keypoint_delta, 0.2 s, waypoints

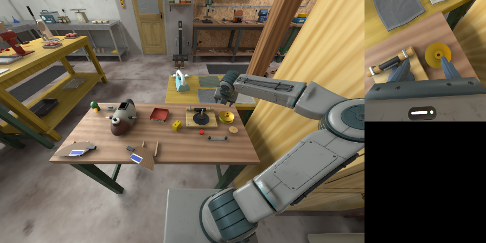R 248 458 582, 19 87 45, 92 1 -40, 70. Camera 601, 0 73 68, 100 0 0

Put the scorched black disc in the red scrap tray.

R448499490484500496491499513
